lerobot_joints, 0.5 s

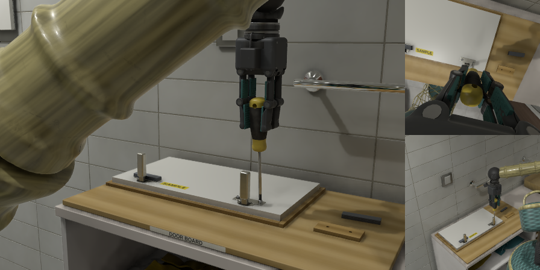R joints 159 50 30 113 -55 -78 45, 626 -351 203, 1 0 -100, -15 -99 0, 30. Torso joints 467. Camera -139 -635 344, 87 46 -21, 47 -88 0
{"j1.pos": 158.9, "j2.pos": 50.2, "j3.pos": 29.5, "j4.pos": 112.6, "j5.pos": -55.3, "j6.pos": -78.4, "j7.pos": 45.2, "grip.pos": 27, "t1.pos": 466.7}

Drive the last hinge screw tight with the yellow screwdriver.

{"j1.pos": 163.2, "j2.pos": 40.8, "j3.pos": 19.0, "j4.pos": 111.7, "j5.pos": -47.0, "j6.pos": -70.5, "j7.pos": 99.6, "grip.pos": 19, "t1.pos": 466.9}
